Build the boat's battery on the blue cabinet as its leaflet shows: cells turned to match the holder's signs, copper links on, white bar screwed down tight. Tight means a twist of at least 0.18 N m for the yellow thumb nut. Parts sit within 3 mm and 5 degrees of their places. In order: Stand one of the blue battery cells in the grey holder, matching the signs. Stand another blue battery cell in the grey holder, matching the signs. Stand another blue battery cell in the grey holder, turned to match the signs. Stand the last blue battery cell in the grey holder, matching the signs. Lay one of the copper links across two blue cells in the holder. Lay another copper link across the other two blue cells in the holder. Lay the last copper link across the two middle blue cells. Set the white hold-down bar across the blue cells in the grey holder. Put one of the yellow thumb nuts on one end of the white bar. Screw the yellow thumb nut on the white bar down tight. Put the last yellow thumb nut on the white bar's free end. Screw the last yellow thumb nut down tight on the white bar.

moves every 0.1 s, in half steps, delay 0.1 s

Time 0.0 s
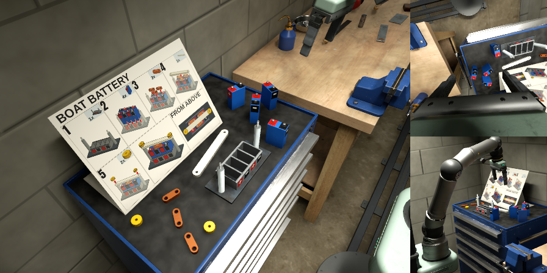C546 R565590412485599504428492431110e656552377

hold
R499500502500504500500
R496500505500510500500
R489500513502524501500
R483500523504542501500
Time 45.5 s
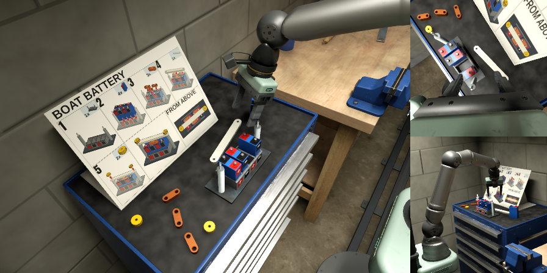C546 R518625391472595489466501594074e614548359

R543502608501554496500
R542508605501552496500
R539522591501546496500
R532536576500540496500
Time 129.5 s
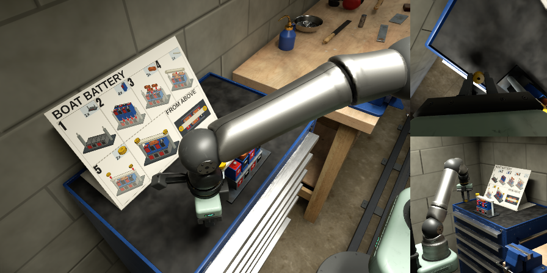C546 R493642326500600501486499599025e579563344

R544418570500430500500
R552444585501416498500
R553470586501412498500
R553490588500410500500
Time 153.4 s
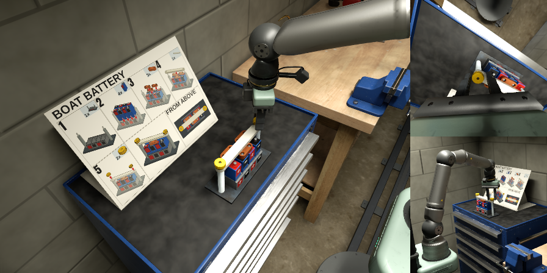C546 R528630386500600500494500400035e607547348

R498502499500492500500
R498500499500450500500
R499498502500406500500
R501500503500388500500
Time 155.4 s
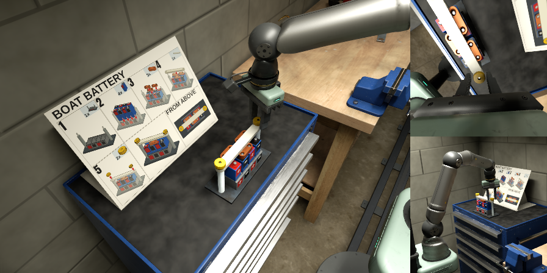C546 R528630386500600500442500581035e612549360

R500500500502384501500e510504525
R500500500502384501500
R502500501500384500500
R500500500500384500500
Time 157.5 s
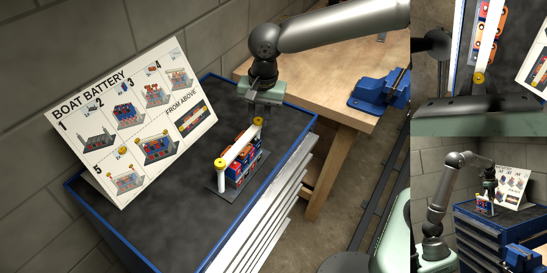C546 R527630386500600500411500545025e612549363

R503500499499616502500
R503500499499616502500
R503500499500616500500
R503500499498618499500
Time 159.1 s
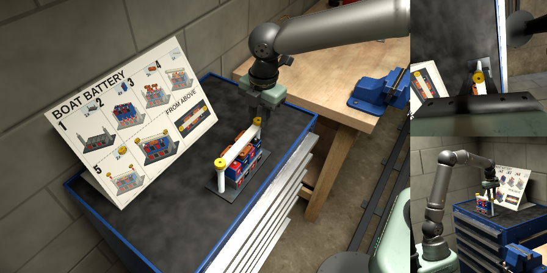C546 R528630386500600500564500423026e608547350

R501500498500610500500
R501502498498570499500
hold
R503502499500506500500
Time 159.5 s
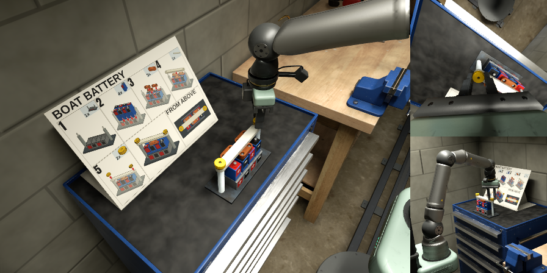C546 R527630386500600500496500400026e607547348

hold
hold
R500500500500500500500
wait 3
R500500500500500500512
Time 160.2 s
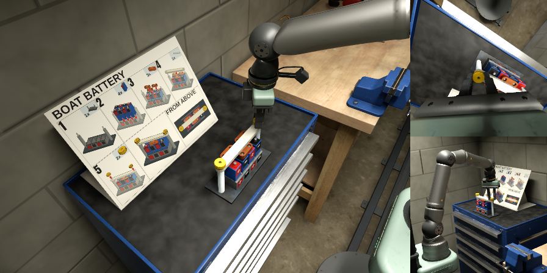C546 R527630386499600500494500400026e607547348

hold
hold
hold
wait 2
R501492498
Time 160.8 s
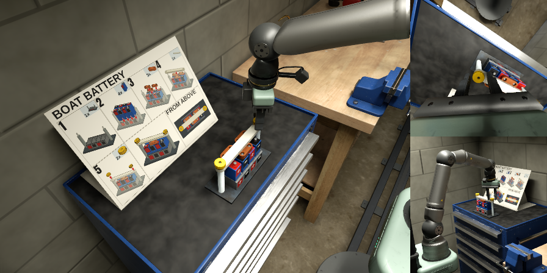C546 R527630386499600500494500400038e607547348

R503480497
R508456496502494501500
R515432493503484503513
R532424482507468511500
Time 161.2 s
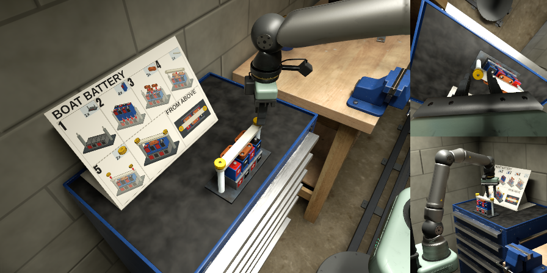C546 R529623386499600501497501400038e609546347

R550432476512452515500
R560454471517444517500
R561480467519440518500
R559492468520442516500
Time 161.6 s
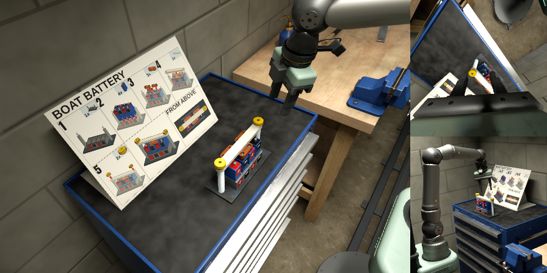C546 R542610379483598509538515409051e633540335

R553496473519450511500
R537500482514466507500
R521500491507482503500
R508500496504492501500
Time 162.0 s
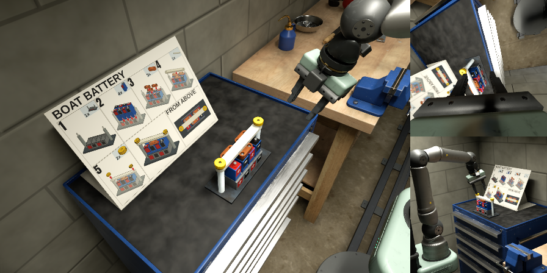C546 R550610375473595513559527424051e646540329

hold
R500500500
hold
hold
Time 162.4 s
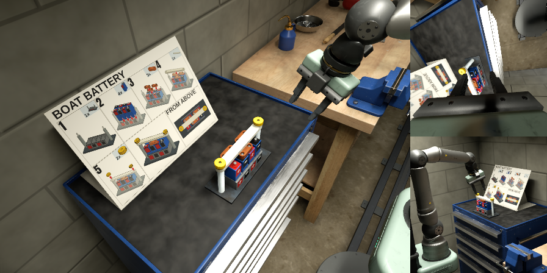C546 R550610375472595514561528426051e648540328

hold
hold
hold
hold
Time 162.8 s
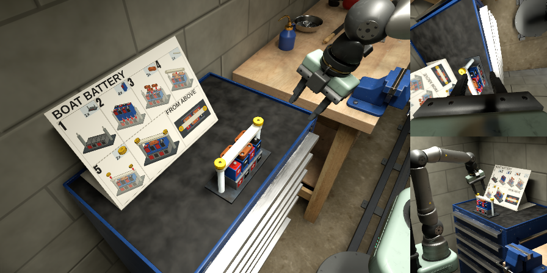C546 R550610375472595514561528426051e648540328

hold
hold
hold
hold
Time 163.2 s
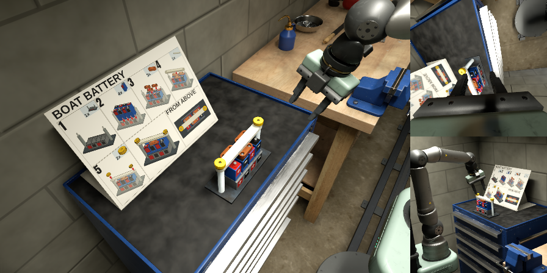C546 R550610375472595514561528426051e648540328

done
